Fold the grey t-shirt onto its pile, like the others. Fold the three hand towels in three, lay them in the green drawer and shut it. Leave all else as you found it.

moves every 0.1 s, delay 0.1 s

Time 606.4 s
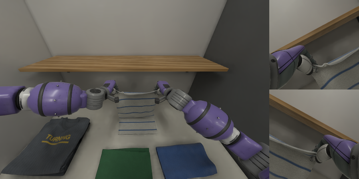C534 R535586366485582556500443582000t516539625i522551626m505548626r487547621e595580268 L471585366516581556500557418000t515463625i521448626m503452625r488453622e401536284 E500534

R501526519e489507504 L500526519
R500524519e488507504 L499523520500499501500
R500525519e487507505 L499524520
R500524520e486506506 L500525520500500500500
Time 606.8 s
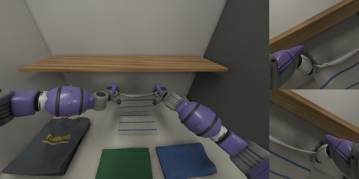C534 R535596374485582555500444583000t516539625i522551626m505548626r487547621e591583270 L471595374515581556500557418000t515463625i521448626m503452625r488453622e406542288 E500534

R500523520e486505507 L499524519
R500523519e485505507 L499523519
R501524519e484504507 L500524519
R501522519e484503508 L500521519
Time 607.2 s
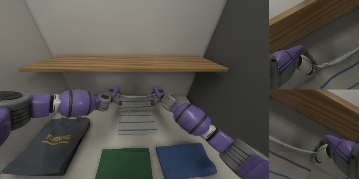C534 R535606382485582555500444583000t516539625i522551626m505548626r487547621e585585273 L471604382515582556500556417000t515463625i521448626m503452625r488453622e411548291 E500534

R501514512e489502505 L499513512
Re496501502 L499506504
R500499500
hold
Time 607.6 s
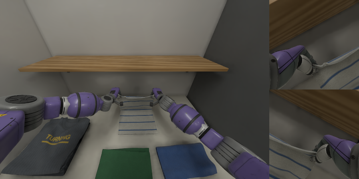C534 R535612387485582556500444583000t516539625i522551626m505548626r487547621e580586275 L471610387515581556500557418000t515463625i521448626m503452625r488453622e416552292 E500534

hold
hold
hold
hold
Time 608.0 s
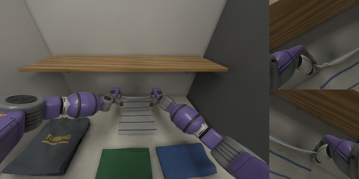C534 R535612387485582556500444583000t516539625i522551626m505548626r487547621e580586275 L471610387515581556500557418000t515463625i521448626m503452625r488453622e416552292 E500534

hold
hold
hold
hold
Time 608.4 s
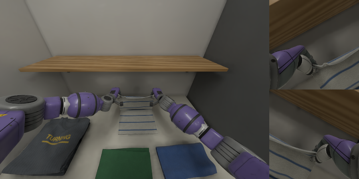C534 R535612387485582556500444583000t516539625i522551626m505548626r487547621e580586275 L471610387515581556500557418000t515463625i521448626m503452625r488453622e416552292 E500534

hold
hold
hold
hold
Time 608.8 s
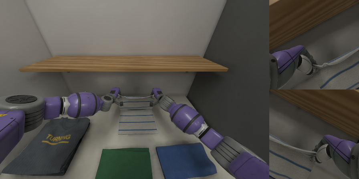C534 R535612387485582556500444583000t516539625i522551626m505548626r487547621e580586275 L471610387515581556500557418000t515463625i521448626m503452625r488453622e416552292 E500534

hold
B505500500
B518500501
B533500501
B540500501
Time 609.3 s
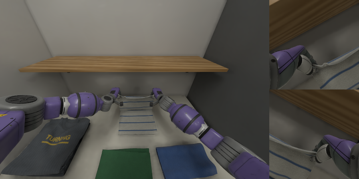C534 R535611388485582556500443582000t516539625i522551626m505548626r487547621e580586277 L471610388515581556500557418000t515463625i521448626m503452625r488453622e416552294 E500534

B533500501
B518500501
hold
hold
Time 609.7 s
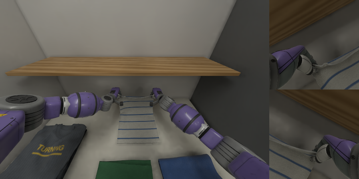C535 R535613387485582555500444583000t516539625i522551626m505548626r487547621e580586273 L471611386515582555500556417000t515463625i521448626m503452625r488453622e416552290 E500534

hold
hold
hold
hold
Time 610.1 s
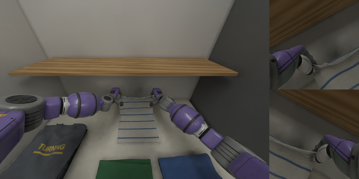C534 R535612387485582556500444583000t516539625i522551626m505548626r487547621e580586275 L471610387515581556500557418000t515463625i521448626m503452625r488453622e416552292 E500534

hold
hold
hold
hold
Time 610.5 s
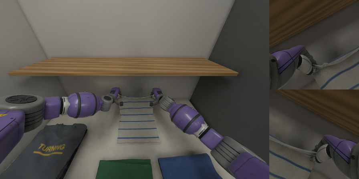C534 R535612387485582556500444583000t516539625i522551626m505548626r487547621e580586275 L471610387515581556500557418000t515463625i521448626m503452625r488453622e416552292 E500534

hold
hold
R502509506 L502509505
R504518512 L503519509
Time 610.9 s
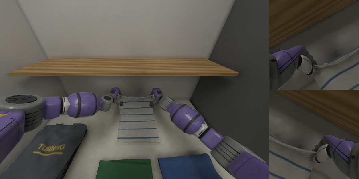C534 R535612387485582556500444583000t516539625i522551626m505548626r487547621e580586275 L471610387515581556500557418000t515463625i521448626m503452625r488453622e416552292 E500534

R504524513 L504525510
R503522511 L503523509
R503522507500501500500 L502523506
R502522505 L501523503500500500500e514515500
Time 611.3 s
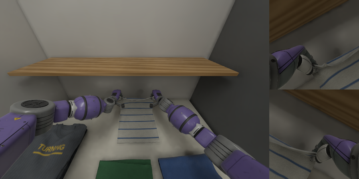C534 R536620392485582555500444583000t516539625i522551626m505548626r487547621e575587277 L473619391515582556500556417000t515463625i521448626m503452625r488453622e422559293 E500534

R501522501501501500500 L500522500e511513499
R501522498 L500523498e509515497
R501523494501500500500 L500524495501500500500e508517496
R500522493 L500523493
